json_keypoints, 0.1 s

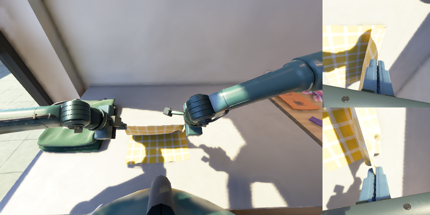R 451 -110 947, 49 -5 -87, 87 3 49, 2. L 444 157 944, 49 -31 -82, 86 3 50, 2. Base. Head 0 41. Camera 113 0 1340, 75 0 -66, 0 -100 0
{"right": {"points": [391.8, -104.5, 1051.2, 441.0, -110.7, 941.3, 460.4, -110.1, 952.3]}, "left": {"points": [385.3, 193.4, 1042.0, 453.3, 157.1, 949.3, 434.4, 156.3, 938.4]}, "base": [0.0, 0.0, 0.000], "head": [-0.001, 0.722]}

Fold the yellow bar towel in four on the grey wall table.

{"right": {"points": [391.5, -101.1, 1057.1, 440.3, -111.2, 947.3, 460.4, -110.6, 958.6]}, "left": {"points": [378.8, 192.0, 1046.6, 445.7, 156.8, 952.8, 428.4, 156.1, 942.9]}, "head": [-0.001, 0.723]}
